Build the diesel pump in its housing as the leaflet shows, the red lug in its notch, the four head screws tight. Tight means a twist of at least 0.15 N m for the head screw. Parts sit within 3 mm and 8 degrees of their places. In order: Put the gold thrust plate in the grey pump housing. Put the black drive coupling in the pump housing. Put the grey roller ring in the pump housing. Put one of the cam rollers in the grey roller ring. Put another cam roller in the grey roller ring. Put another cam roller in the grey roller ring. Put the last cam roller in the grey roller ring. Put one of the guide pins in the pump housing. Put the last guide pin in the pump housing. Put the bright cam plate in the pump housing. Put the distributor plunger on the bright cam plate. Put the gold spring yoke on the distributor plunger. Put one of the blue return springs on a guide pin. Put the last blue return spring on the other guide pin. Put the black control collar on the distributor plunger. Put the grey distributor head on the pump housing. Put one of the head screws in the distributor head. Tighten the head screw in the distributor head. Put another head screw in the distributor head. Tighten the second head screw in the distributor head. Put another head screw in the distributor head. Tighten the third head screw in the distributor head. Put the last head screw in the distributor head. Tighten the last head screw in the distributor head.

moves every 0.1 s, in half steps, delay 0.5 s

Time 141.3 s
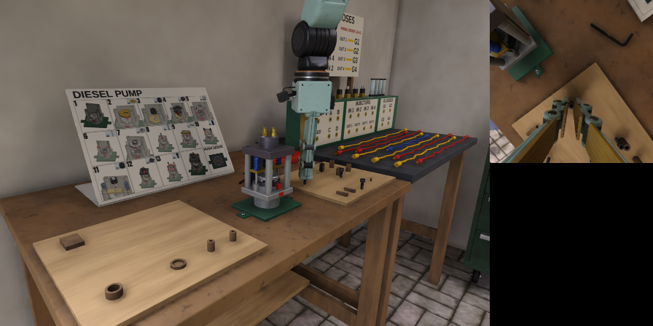C515 R540562455500600500502500600011e562379394

R488418476
R479408458
R470408442
R463416429
R457426420
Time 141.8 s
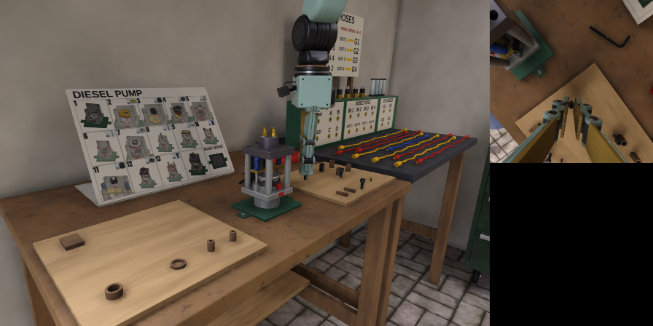C515 R540557455500600500502500600011e563377391

R454440413
R455450411
R460468422
R467486437
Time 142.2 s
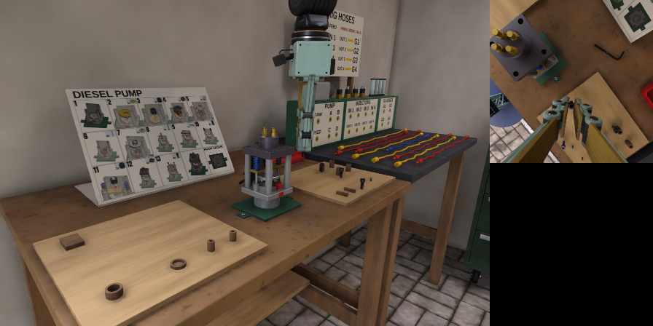C515 R535538445500600502502498600011e566366374

R480506463
R493520485
R500518500
hold
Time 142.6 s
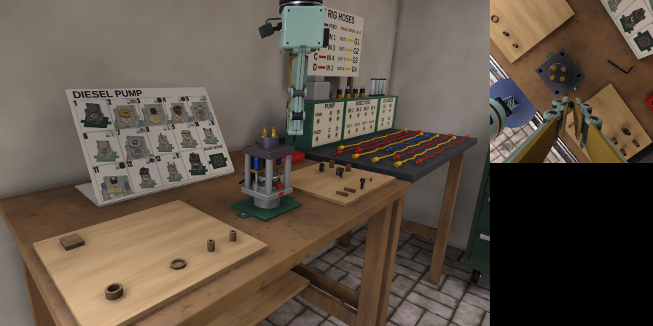C515 R526525427501600502502497600011e567358354

hold
hold
R500502500
R500504500
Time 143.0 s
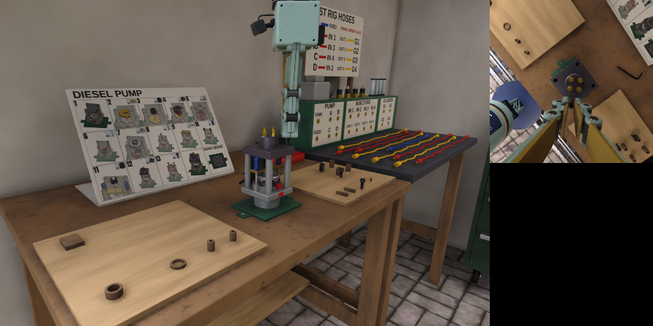C515 R522527420501600500502500600011e566357350

R499506502
R499508502
R500510500
R500510500
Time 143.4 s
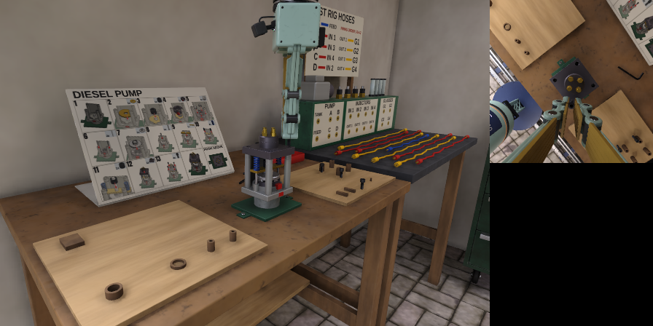C515 R522527420500600500502500600011e565357351

R500508500
R500508500
R500510500
R500510500
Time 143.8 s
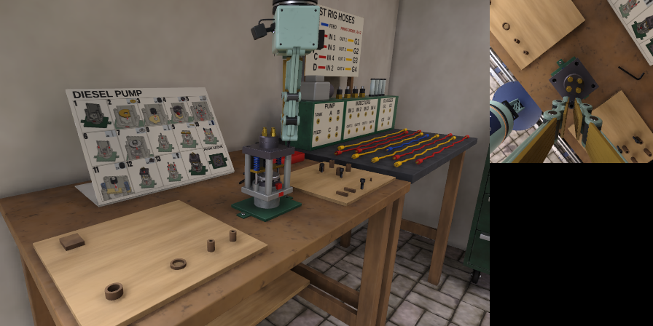C515 R522528420500600500502500600011e565358352

R500508500500500500514
R500500500500500500507
hold
hold
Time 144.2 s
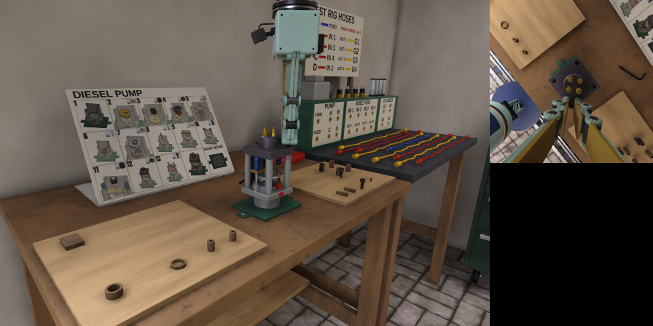C515 R522530420500600500502500600011e564358353

hold
hold
hold
hold
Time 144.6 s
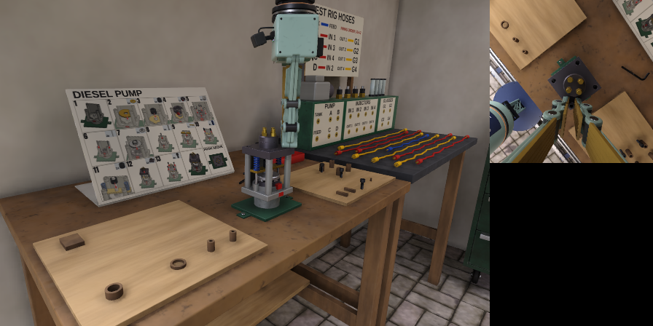C515 R522532420500600498502502600016e563359355

hold
hold
R497502500
R493502500
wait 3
R499502492
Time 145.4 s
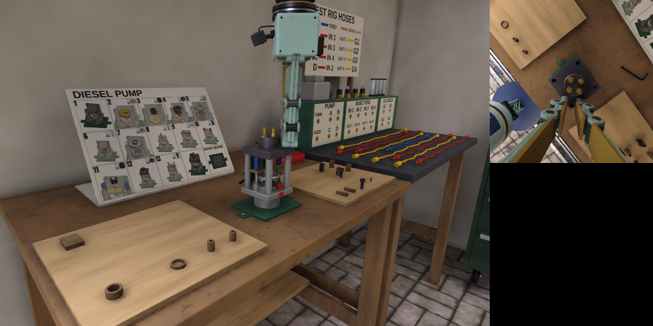C515 R522531420500600499502501600018e564359354

R501502486
R519502487
R536502491
R533502506
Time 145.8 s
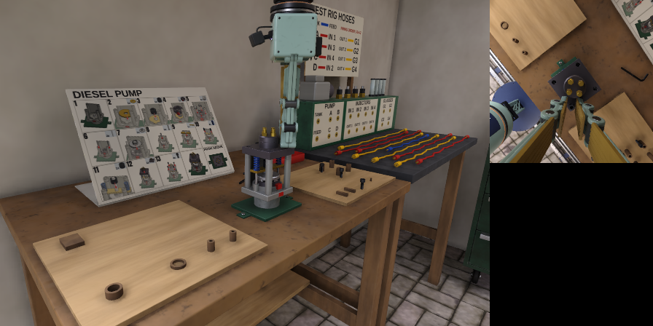C515 R521531420500600499502501600018e563359354

R512502521
R482502522498500499500
R464500509
R467500491
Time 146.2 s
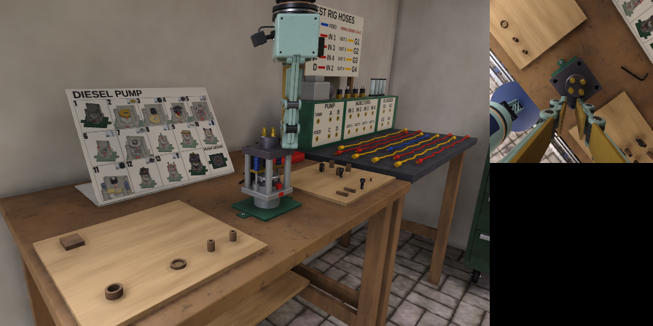C515 R523532419500600500502500600020e564358353

R486500478
R518500478
R536502491
R534500505
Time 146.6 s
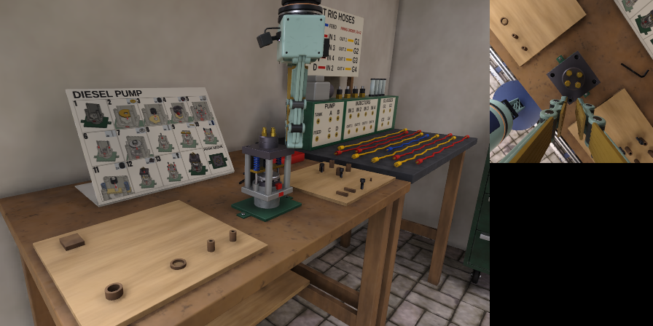C515 R524532421500600498502502600020e565359355

R513500519
R482500522
R464502509
R466500493
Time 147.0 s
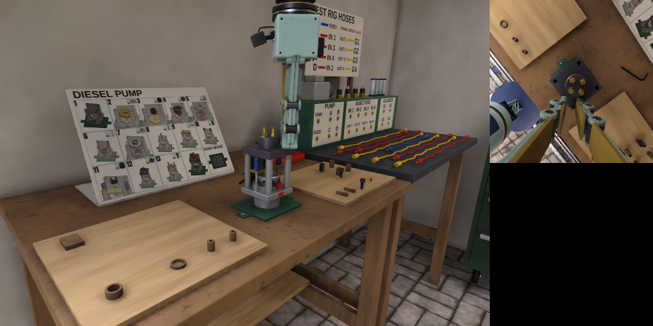C515 R523532419500600500502500600020e564358353

R484500478
R514500478
R537502490
R535500506
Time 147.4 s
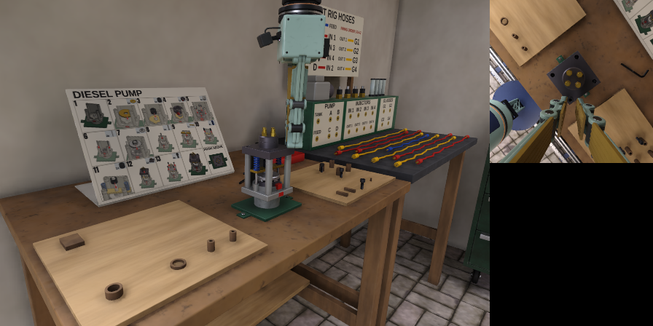C515 R525532421500600498502502600020e565359355

R515500521
R482500522
R464502509
R469500492
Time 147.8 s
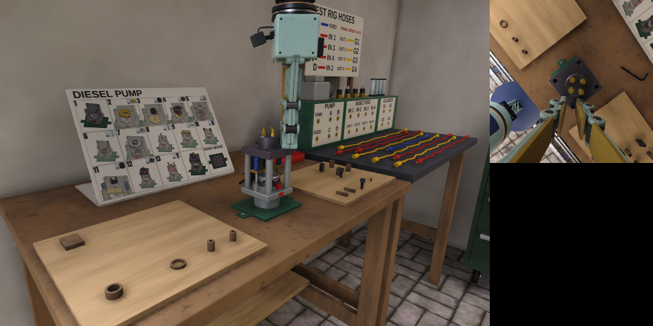C515 R523532419500600501502499600020e563358353

R486500478
R516500477
R536500491
R535500506
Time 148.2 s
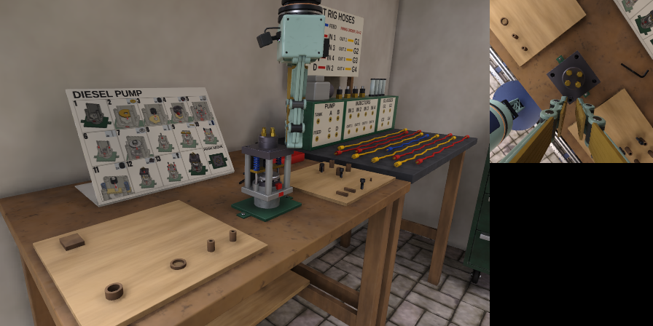C515 R524532421500600498502502600020e565359355

R513500519
R482502522
R464502509
R469500492
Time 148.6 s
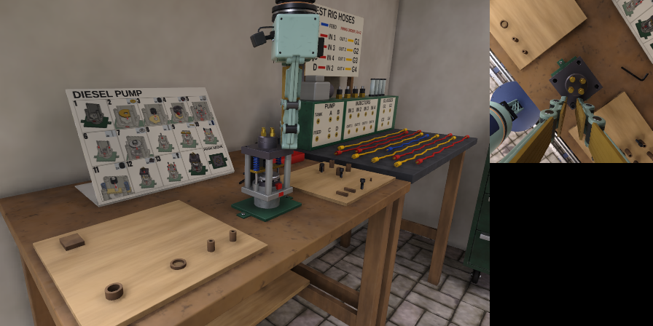C515 R522532419500600500502500600020e564358353

R486502478
R518500478
R536500491
R534500505
